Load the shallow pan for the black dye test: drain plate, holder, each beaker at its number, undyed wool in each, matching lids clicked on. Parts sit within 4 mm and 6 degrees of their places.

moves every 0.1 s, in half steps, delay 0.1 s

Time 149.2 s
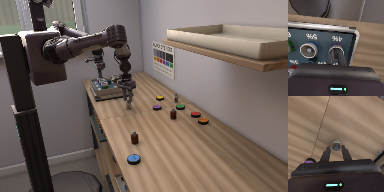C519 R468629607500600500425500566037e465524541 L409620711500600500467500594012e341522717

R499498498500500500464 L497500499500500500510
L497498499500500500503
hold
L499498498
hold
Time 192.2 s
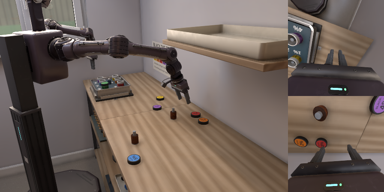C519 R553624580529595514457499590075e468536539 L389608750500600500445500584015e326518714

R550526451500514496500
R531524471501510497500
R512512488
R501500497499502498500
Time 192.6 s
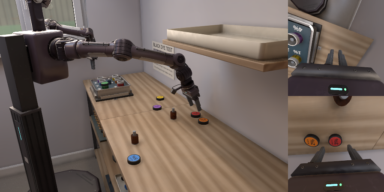C519 R565631569532594512466499594075e471542549 L389608750500600500445500584015e325518714

hold
hold
hold
hold
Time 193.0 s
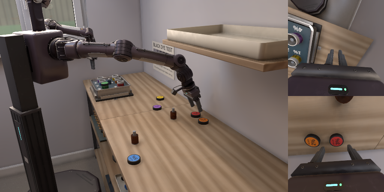C519 R566631569532594511467500594075e471542550 L389608750500600500445500584015e325518714

R492496501
R490496502
hold
R496496500
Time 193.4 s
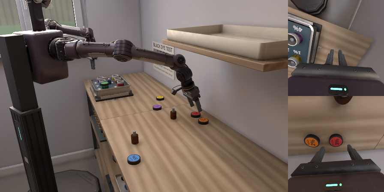C519 R565631569532594511467500594075e471542549 L389608750500600500445500584015e325518714

hold
hold
R496512500
R496526502
R496532502
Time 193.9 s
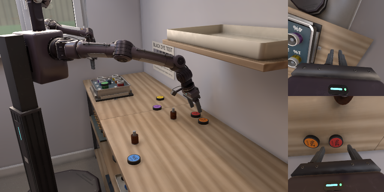C519 R565633569532594511467500594075e471543550 L389608750500600500445500584015e325518714

R496534502
R496526500
R496512500
hold
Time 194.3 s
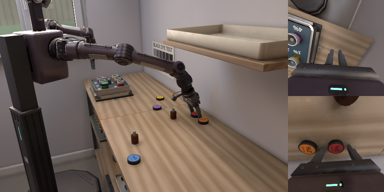C519 R565640569532594511467500594075e471547553 L389608750500600500445500584015e325518714

hold
R495496498
hold
R496496500500500500460
R496496500500500500460
R496498500500500500460
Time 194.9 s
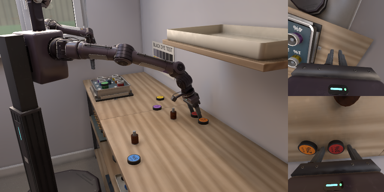C519 R565640569532594511467500594075e471548553 L389608750500600500445500584015e325518714

hold
R496496500500500500460
R496496500500500500460
R494494501499500498490
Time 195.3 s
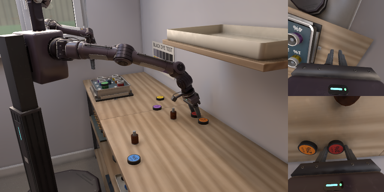C519 R565641569532594511467500594054e471548554 L389608750500600500445500584015e325518714

R494484501499500498490
R492472501500500500490
R476464520500496500500
R456456540500490500500
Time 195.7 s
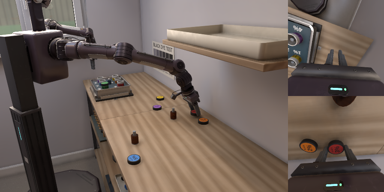C519 R564637570532594511467500594054e471546551 L389608750500600500445500584015e325518714

R437456555500488500500
R425460567500486500500
R421466573501484502500
R423470577501484502500e492486482
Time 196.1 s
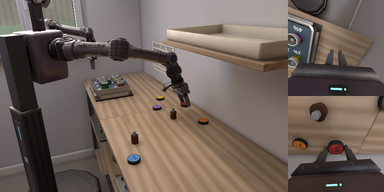C519 R551628583532594514457500590054e467539538 L389608750500600500445500584015e325518714

R423474577500484500500e495486494
R420476576500484500500
R419476574501486502500
R419474574501486502500
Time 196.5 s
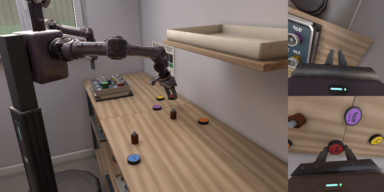C519 R536623598530594517448501585054e465537534 L389609750500600500445500584015e326518714

R419476574500484500500
R422478575500484500500
R422480575500484500500e513484534
R420482576501484502500
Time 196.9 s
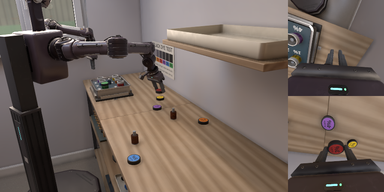C519 R516618617527594521437500578054e466536536 L389608750500600500445500584015e326518714

R420480576501486502500
R418480577500486500500
R419482574500484500500
R419484574500484500500
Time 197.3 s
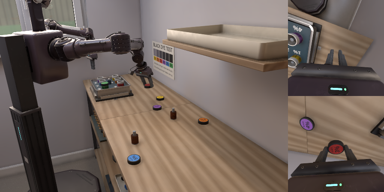C519 R499614634524594524429500570054e469533544 L389608750500600500445500584015e326518714

R420484576500484500500e513482567
R420484576500484500500e510480575
R420486576501484502500e506484576
R419488574501486502500e502486581
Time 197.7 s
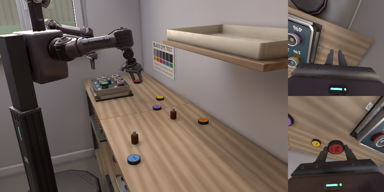C519 R481611651521594527421501561054e472530558 L389608750500600500445500584015e326518714

R419488574502486499500
R420490576502484499500
R421496573500484500500
R424500570500486500500e481494588
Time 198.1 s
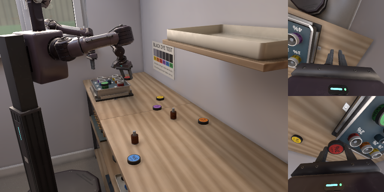C519 R465609666518594529415500553054e471527576 L388608750500600500445500584015e325518714

R436508558501488502500
R455514540501490502500
R476514520
R495506504502498499500
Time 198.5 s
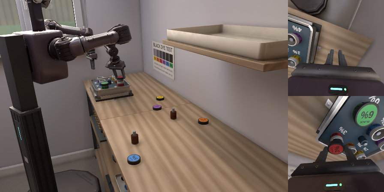C519 R451612680515594530410500544054e467527592 L388609751500600500445500584015e325518714

hold
hold
hold
hold
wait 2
